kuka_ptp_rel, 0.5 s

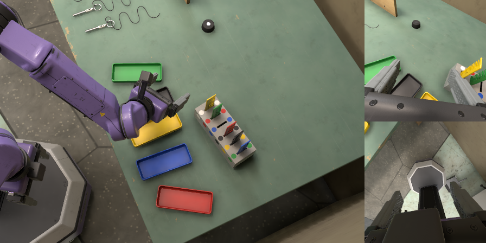R joints 137 28 75 113 100 101 -134, 357 -35 216, 0 0 -100, 0 -100 0, 94. L joints 139 -8 14 92 -52 -72 -34, 607 266 118, 38 72 -58, 89 -45 2, 94. Torso joints 653. Camera 694 -160 1098, -4 33 -94, 99 15 1

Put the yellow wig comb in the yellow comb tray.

R: PTP_REL {A1 0.02, A2 -0.03, A3 0.00, A4 -0.07, A5 0.01, A6 0.06, A7 -0.07}
L: PTP_REL {A1 -2.79, A2 1.95, A3 7.35, A4 -1.95, A5 -13.90, A6 -0.50, A7 -1.63}
